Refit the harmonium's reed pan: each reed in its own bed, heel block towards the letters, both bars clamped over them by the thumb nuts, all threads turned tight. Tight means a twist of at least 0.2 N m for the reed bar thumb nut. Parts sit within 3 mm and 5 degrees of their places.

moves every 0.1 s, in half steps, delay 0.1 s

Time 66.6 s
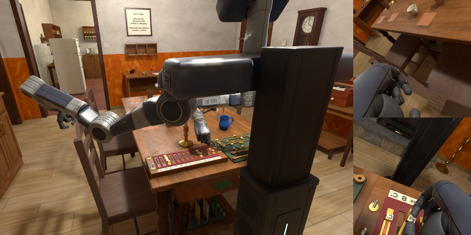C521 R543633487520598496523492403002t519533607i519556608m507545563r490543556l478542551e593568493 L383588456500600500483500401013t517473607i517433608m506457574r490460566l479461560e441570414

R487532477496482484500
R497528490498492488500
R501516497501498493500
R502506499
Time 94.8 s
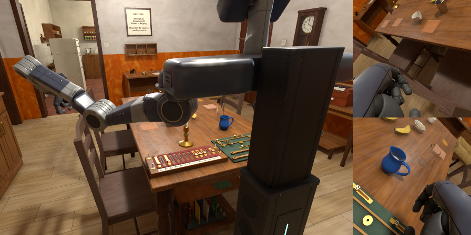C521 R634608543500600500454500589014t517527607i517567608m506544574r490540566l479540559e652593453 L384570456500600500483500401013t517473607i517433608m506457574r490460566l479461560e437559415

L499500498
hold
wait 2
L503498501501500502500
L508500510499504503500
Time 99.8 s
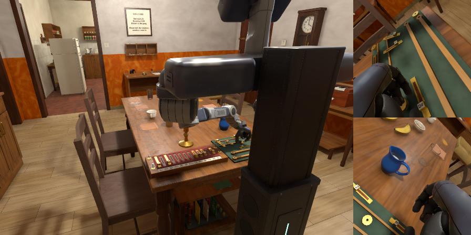C521 R634608543500600500454500589014t517527607i517567608m506544574r490540566l479540559e652593453 L601641510500600500408500461013t517473607i517433608m506457574r490460566l479461560e515578455

hold
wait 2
L496498497
hold
hold
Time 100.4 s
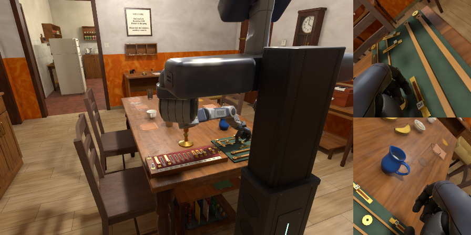C521 R634608543500600500454500589014t517527607i517567608m506544574r490540566l479540559e652593453 L600641510500600500408500461013t517473607i517433608m506457574r490460566l479461560e515578455

hold
L500512496
L501524497t500499499i500501499
L501528497t500499500i500501500
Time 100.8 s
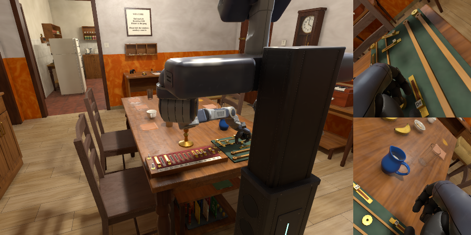C521 R634608543500600500454500589014t517527607i517567608m506544574r490540566l479540559e652593453 L600643510500600500408500461013t517473607i517433608m506457574r490460566l479461560e515578454

L501526497498500501500
L501520497t500497499i500503499m500500499r500500499l500500499
L499512498t500497500i500503500m500499500r500501500
Lt500496500i500505500r500501500
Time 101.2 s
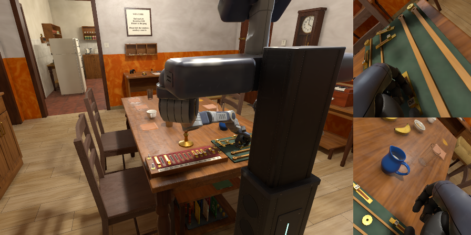C521 R634608543500600500454500589014t517527607i517567608m506544574r490540566l479540559e652593453 L601649510499600499408499461009t517470606i518436607m506457574r490460566l478461559e519580453

Li500504501m500500501r500500501
Lt500497500i500505500r500499500
Li500505500l500500501
Lt500498500i500505500
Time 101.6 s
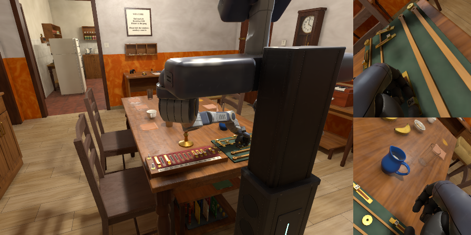C521 R634608543500600500454500589014t517527607i517567608m506544574r490540566l479540559e652593453 L601649510499600499408499461003t517467606i518441608m506457574r490460566l478461559e519580453

L498500497t500502500i500505500
Lt500500499i500501499
Lt501496498i501503498m500500498r500500498l501500498
Lt501491496i501505497m500500497r500500497
Lt501491496i501507497m500500497l501499497
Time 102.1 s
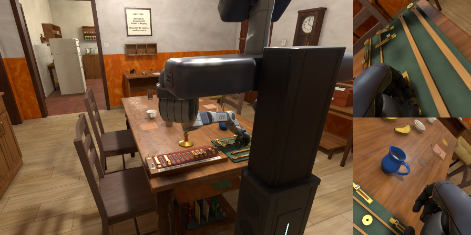C521 R634608543500600500454500589014t517527607i517567608m506544574r490540566l479540559e652593453 L601649510499600499408499461002t517467606i519443607m506457574r490459566l478461560e519580453

L498494497t501491496i501508496m500500497r500500497l501500497
L498488497m500500497r500500497l501500497
L499472498t501491496i502509496m500500497r500500497l500500498
L499456498m500500497r500500497l500500498
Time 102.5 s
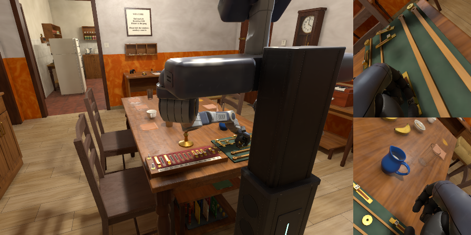C521 R634608543500600500454500589014t517527607i517567608m506544574r490540566l479540559e652593453 L600647510499600499408499461001t518466606i518443608m506456570r490460562l479461555e518579453

L495442496
L486434492502496499500i501509495m500500497r500499497l500499498e463480516
L462442482499484498500
L433460471496472497500m500500497r500499498l500499498
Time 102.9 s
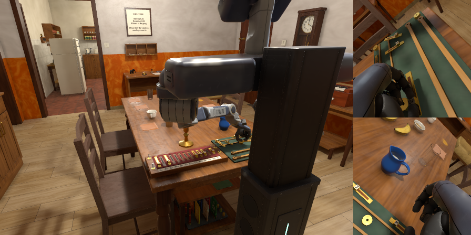C521 R634608543500600500454500589014t517527607i517567608m506544574r490540566l479540559e652593453 L598635509500600500409500458001t517466606i519443608m506456566r490459559l479460553e508577456

L407480460496462497500
L389494452495454498500m500499498r499499498l500499499e386534460
L381498447494450497500e392538446
L381500447495448496500
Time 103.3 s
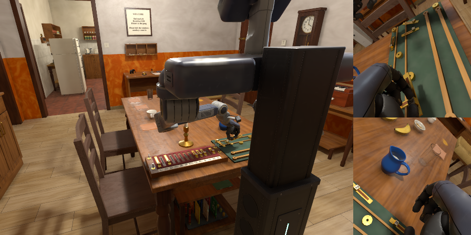C521 R634608543500600500454500589014t517527607i517567608m506544574r490540566l479540559e652593453 L577631500503600497426500432001t517466606i518443608m506456564r490458557l478459552e482584447

L380500450495448496500
L380500450495450498500e430546406
L380502448495450498500e439540399
L380502448495450496500e451538388
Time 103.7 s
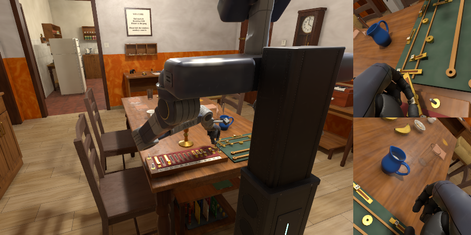C521 R634608543500600500454500589014t517527607i517567608m506544574r490540566l479540559e652593453 L550631489508600497458500409001t517466606i518443608m506455563r490458556l478459551e466595425

L380502448497450495500e461534380
L380502448498450497500e470524380
L381502447496450497500e475510381
L381502447498450497500e479498384
